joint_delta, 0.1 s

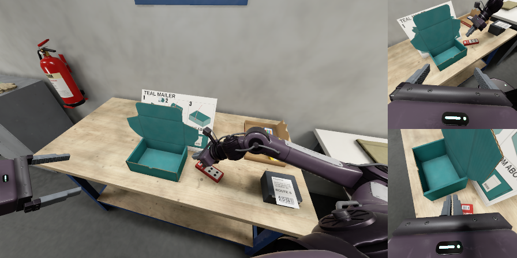R joints 20 67 -31 123 -45 -21 -102, 505 -181 122, 58 42 -70, 59 -81 0, 4. L joints 5 69 14 122 -67 22 -127, 456 209 281, 36 -76 -54, -93 -31 -18, 110. Torso joints 734. Base. Head -21 41. Camera 133 -30 633, 70 -27 -66, -36 -93 0

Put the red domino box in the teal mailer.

R494504501501506500499497 B500500500 E500500
